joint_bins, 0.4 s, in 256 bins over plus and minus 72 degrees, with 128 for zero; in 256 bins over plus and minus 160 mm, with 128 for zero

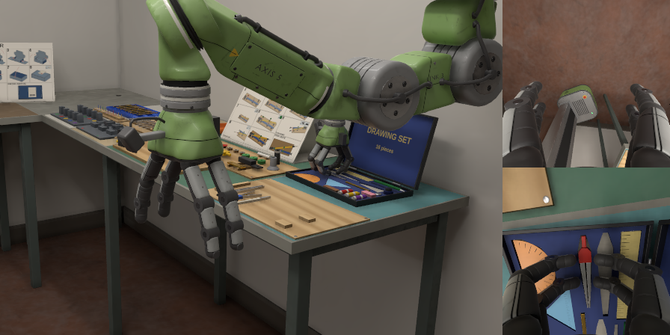R joints 41 11 29 50 148 105 -128, 458 -519 5, 6 -4 -100, -58 -81 0, 22, tips 19 -20 130, 18 18 130, -18 17 130, -18 -17 131. L joints 54 -18 87 46 113 155 -143, 320 530 217, 0 0 -100, 92 -38 0, 126, tips 18 74 147, 18 -74 147, -18 -74 147, -18 74 147. Torso joints 776. Base. Camera -54 1159 495, 40 -88 -26, -91 -42 3

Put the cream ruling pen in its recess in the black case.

128 126 131 129 126 133 127 42 128 130 128 128 128 128 128 127 128 128 129 128 128 128 128 128 128 128 128 255 128 128 128 128 128 128 128 128 128 128 128 128 128 128 128 128
